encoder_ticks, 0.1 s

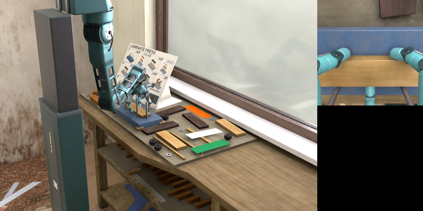R joints -29 4 110 19 -78 152, 388 210 65, 0 0 -100, -51 -86 0, 76, tips 0 -46 152, 40 23 152, -41 24 152. Torso joints 707. Base. Camera -657 -1628 926, 50 78 -37, 84 -54 0
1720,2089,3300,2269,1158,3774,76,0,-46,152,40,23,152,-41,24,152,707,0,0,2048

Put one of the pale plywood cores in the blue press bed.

1720,2087,3304,2268,1158,3775,70,0,-47,152,41,24,152,-39,23,152,707,0,0,2048
